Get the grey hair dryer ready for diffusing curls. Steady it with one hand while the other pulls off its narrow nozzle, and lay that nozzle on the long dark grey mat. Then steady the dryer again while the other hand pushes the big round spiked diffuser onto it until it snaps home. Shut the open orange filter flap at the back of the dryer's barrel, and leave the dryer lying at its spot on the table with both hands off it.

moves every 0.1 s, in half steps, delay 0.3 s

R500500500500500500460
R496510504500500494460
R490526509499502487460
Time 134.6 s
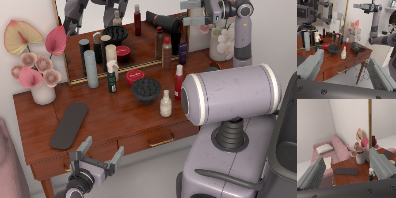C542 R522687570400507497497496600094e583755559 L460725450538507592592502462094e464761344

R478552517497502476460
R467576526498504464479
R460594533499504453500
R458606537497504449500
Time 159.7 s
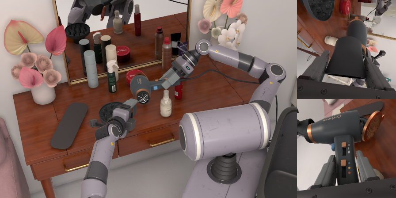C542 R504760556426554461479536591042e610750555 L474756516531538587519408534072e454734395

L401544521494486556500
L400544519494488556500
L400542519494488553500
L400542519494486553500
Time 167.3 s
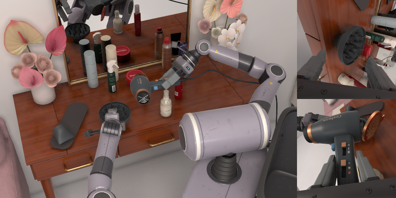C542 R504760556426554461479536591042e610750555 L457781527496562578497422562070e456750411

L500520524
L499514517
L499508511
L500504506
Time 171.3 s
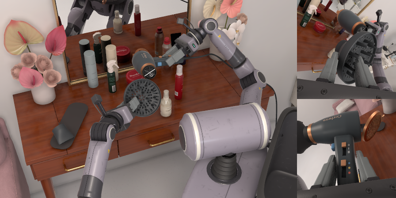C542 R507738564422544456468533589042e595763562 L479730503539527588585452477034e449752394

L524472518513522521500
L511488530509514513500
L499502538
L492510539
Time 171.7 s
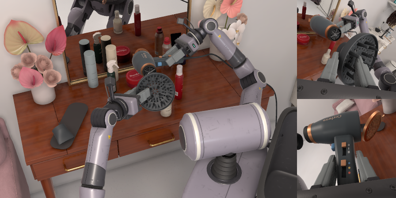C542 R507738564422544456468533589042e595763562 L487720504552525581585475453034e452750402

L491510532
L494506521
L498502510
hold
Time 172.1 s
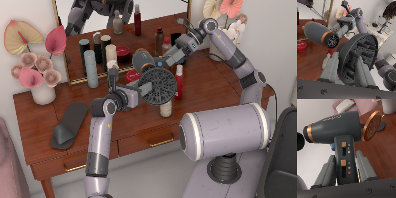C542 R507738564422544456468533589042e595763562 L488720513556526579583482447034e456749412

hold
hold
hold
L500500500503498500500
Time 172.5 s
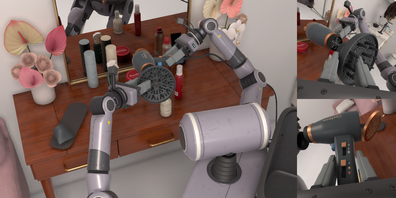C542 R507738565422544456468533589042e595763562 L487721515556525579583482447034e457749413

L499498501503496500500
L497498505506494500500
L498498507507492502500
L498498507508492501500
L498496507507492499500
L497498508507492499500
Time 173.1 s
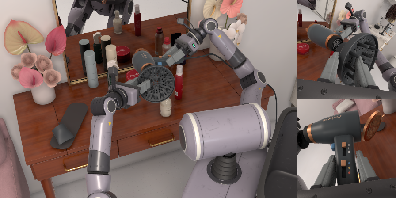C542 R507738564422544456468533589042e595763562 L487720515554524581584484449034e456749412

L497498508508492501500
L497500508506494500500
L497502508503496500500
L496502511
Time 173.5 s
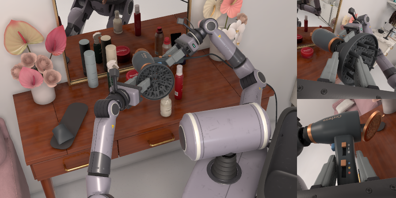C542 R507738565422544456468533589042e595763562 L487720517548519585587486453034e456751411

L496504511
L498504510
L498502510
L498502510
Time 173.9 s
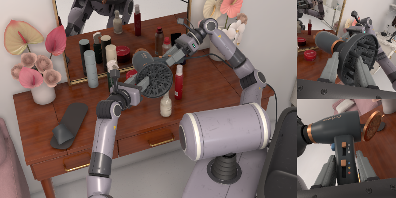C542 R507738564422544456468533589042e595763562 L486720519545517587589488456034e456751411

L498502510
L498504510500498500500
L499504508
hold
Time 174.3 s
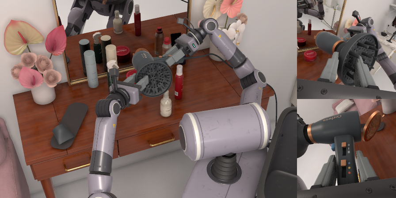C542 R507738565422545457469533589042e595763562 L485721522546517587589488456034e457751413

hold
hold
L501502507500492503500
L501502507500484506500
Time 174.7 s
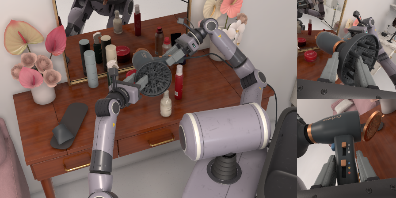C542 R507738565422545457470533590042e596763562 L485721522546517587589487456034e457752414

L501502507499474508500
L497502508499466511500
L497502505501464513500
L494502505501464513500
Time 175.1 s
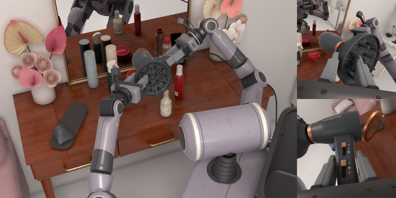C542 R507738565422545457470533590042e596763562 L485722523539518590592489463034e457750412

L493502504499462514500
L494500502499462514500
L493500501501462513500
L493500501502464511500
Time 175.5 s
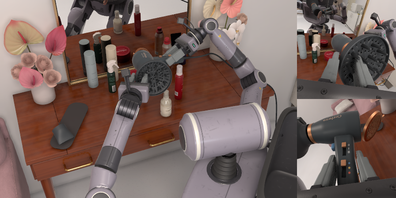C542 R507738566421545457470533590042e595763562 L484722524513520597599497487031e457738406

L491498502502470509500e522472513
L494496502502478506500
L494498502503486503500
hold
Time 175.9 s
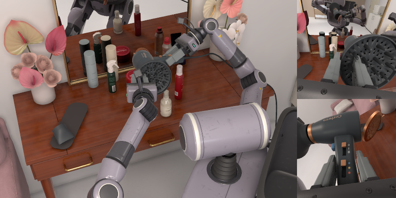C542 R507738566422545457470533590042e596763562 L483722523487521597599507512027e461728405

hold
hold
L494500505501500499500
L491502508501504499500
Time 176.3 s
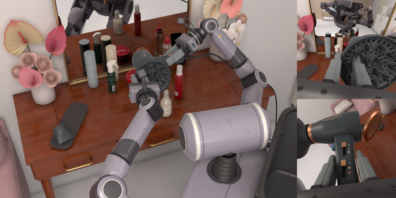C542 R507738565421545458471533590042e596762562 L482722523480520596598508519025e463725406

L489504512503506497500
L488506516503506497500
L488506519500504497500
L489508521500502497500
L490510522501500499500
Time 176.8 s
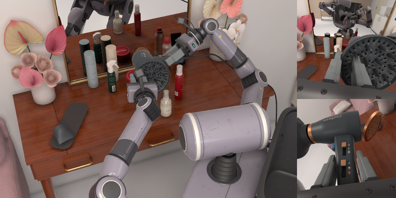C542 R507738566420545460473533590042e596762562 L480722524483520597599507516024e462727406

L489510523501500499500
L490510522
L492508518
L495506512
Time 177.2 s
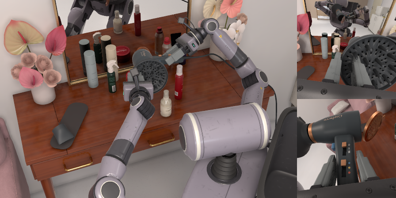C542 R507738567420546461474533591042e597762562 L479723527487520597599506512024e462728407

L500504506
L506500495
L509496486500494503500
L509494484
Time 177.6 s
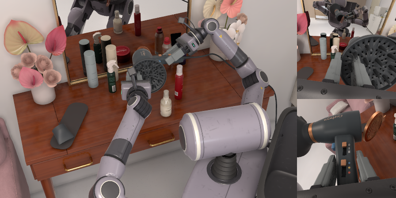C542 R507738567420546462476533591043e597762562 L478723528489520597599505511024e462729408

L508496488500498500500
hold
L500498497
hold
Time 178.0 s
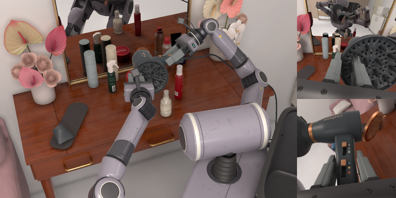C542 R507738565421545459472533590043e596762562 L479723525485520597599506514024e462728406

hold
L500500500500502500512
hold
hold
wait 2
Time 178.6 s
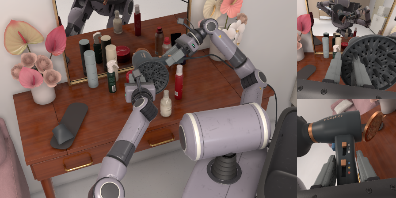C542 R507738565421545458471533590043e596762562 L480722524484520597599507515024e462727406

hold
hold
hold
hold
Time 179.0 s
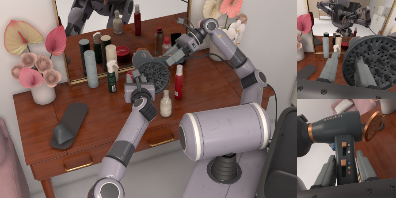C542 R507738565422545457470533590042e596762562 L480722524485520597599507514036e461727405

hold
L503500500
L505496493
L508492479
L513484457
L514480437e492482448
R501498499501498501500 L514480429497504497500
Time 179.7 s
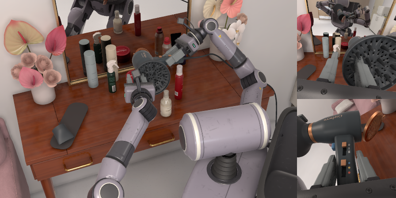C542 R507738564422544456468532589042e595763562 L480722523485520597599507514036e461727404

R503500497504496504500 L516484430495508494500
R505502493507492507500 L511492437489512491500
R508508491514488509500 L508498442487514488500
R512512487521482511500 L506502447485516486500
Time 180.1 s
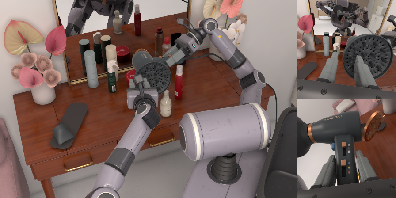C542 R507738564423545455467531589042e595763562 L483718510487521597599505512036e459724392

R514514485525478513500 L507506448484518485500
R517516483527474516500 L507506454484520485500
R517520483530472516500 L507508462485518486500
R517520483530474516500 L511514482487516488500
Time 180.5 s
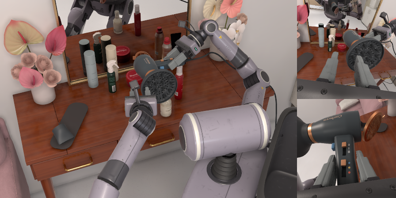C542 R509741562425547453457520588042e599761561 L484718499498530595600498503036e457725384

R518520481530474516500 L511522506488514489500
R518520481530472516500 L512530529489512491500
R517520483529472515500 L514534543491510492500
R517522483529472515500 L515538551491508492500
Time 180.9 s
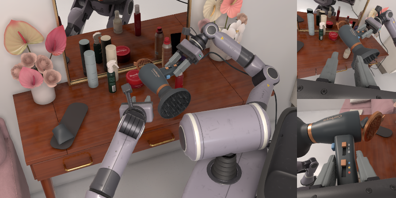C542 R513746558430551450439494579042e606754558 L486720491514540591599488491036e454730381

R518520481530472516500 L515536551493508493500
R518520481529472515500 L516534548493510493500
R517520483529472515500 L516536548493510493500
R517522483529472515500 L514536549493508493500
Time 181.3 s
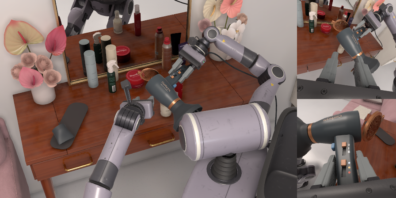C542 R516751554436557449426470560042e611751555 L489727499523546586597480484036e454733391

R517520483529474515500 L513534548492508494500
R518520484529474515500 L514534546492510494500
R518520484528474513500 L516536548493510493500
R514516485522476510500 L514534546493508493500
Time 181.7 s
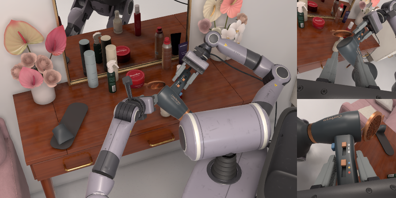C542 R520757550441564452420448529042e616749551 L493736511533549581594473478036e456739405

R511512488516480509500 L513530542492506494500
R509508492511486506500 L511522530495506494500
R506504495507492505500 L506514519497504497500
L501506510
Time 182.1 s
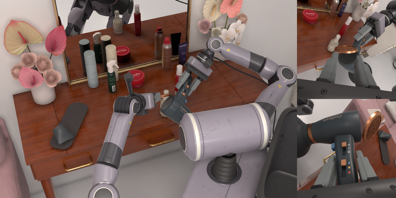C542 R524762547444569455422438502042e619749549 L496743522541552575590467473036e461743416

R501498499499498499500
R501496499 L500500500
hold
hold
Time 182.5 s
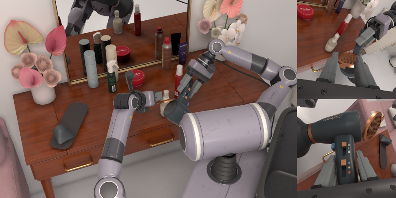C542 R525763546444570456424436495042e620749548 L497746526544553573589464472036e462744419

hold
hold
R501498499
hold
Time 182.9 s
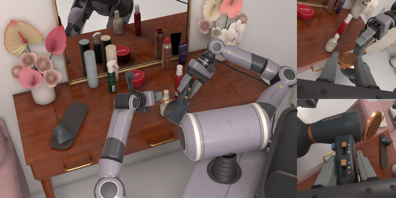C542 R525763546444571456423436495042e620749548 L497746525544553573589465472036e462744419

hold
hold
L504504504500500500464
L509510513
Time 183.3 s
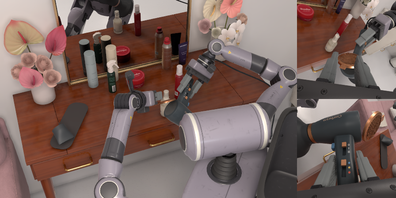C542 R525763546444571456423436495042e620748548 L497746525544553573589465472036e462744419

L514518525500500497500
L518524529
L518528524501498499500
L516530512
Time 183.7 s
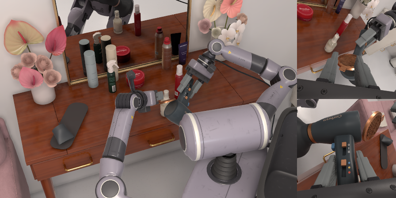C542 R525763546444571456423436495042e620748548 L498747528544552573589464472036e463745420

L514530495501500499500
L511528482
L507528475
L507526475
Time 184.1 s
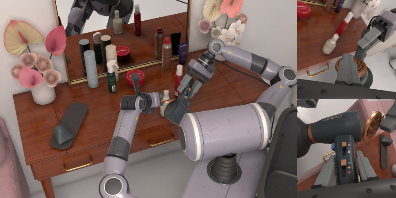C542 R525763546445571456423436495042e620748548 L503755531545551573589463472000e464749423

L510524481
L511520485
L510516491
L509512495
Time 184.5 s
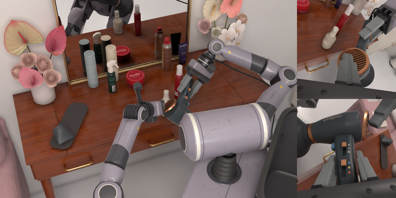C542 R525763546445571456423436495042e620748548 L504760527545551574589463472000e461751420

L509508498
hold
L503502500
L503502500
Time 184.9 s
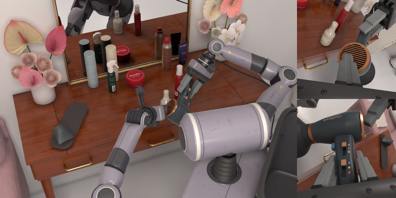C542 R525764546445571456423437494042e620748548 L506763525545551574589463472000e460752418

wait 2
L496494498
L488486492
R504494504496502501500 L473472481
R512496508494504500500 L461458468
R527494516489510499500 L454450448503502503500
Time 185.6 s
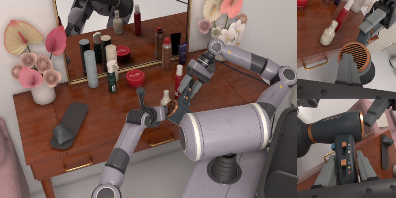C542 R525763546445571456423437494042e620749548 L506762525545551573589463472000e459752417

R541494525484516500500 L455450431504506507500
R559492539479522500500 L463456413506512519500
R569492548475528498500 L472466402510518529500
R579490556472532498500 L479474398512524535500e477492419
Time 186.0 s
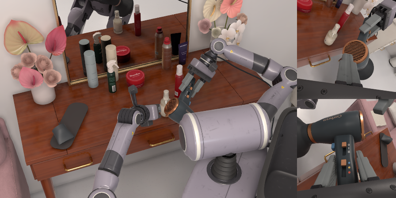C542 R529763548442568456423436502042e625747544 L497754516545551574589465471000e454749408

R584490559469532498500 L485480404512526538500e483494427
R587490559469534498500 L490486426510520529500e490496447
R587492559469534498500 L493492450506514519500
R586492560469534498500 L497498476504508510500
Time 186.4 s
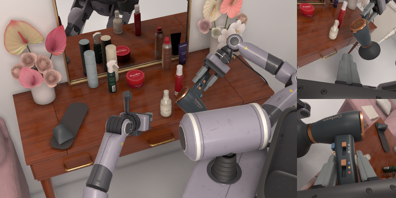C542 R542762558434562457425439527042e631745536 L492747498543554572589484458000e450748395

R581496562467536499500
R570500558469536501500 L500500500
R558506556470534500500
R544516552469534498500
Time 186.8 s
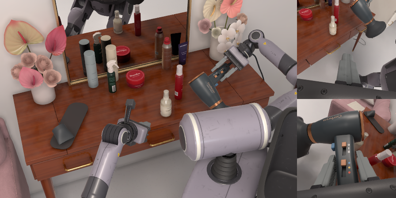C542 R563760573423552463438451561042e636744528 L490745486542557570586501448000e449748386

R532524552467534499500
R522528550467534499500
R516532548469534498500
R514534549470534500500
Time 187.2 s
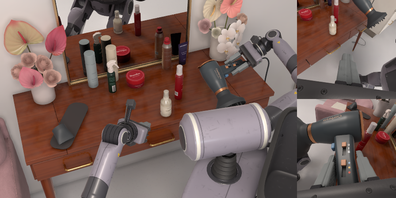C542 R575763585415546474457467584042e636744529 L490745486542557570586501448000e449748386

R515536551469534501500
R514536549469534501500
R514536546472532501500
R513538539476528500500
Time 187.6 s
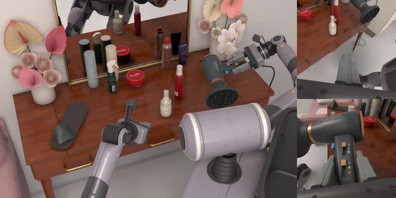C542 R579770596410542487481488597042e634746531 L490745486542557570586500448000e449748386

R511542533479524500500
R508546525483518502500
R506550516489512502500
R502550509494506502500
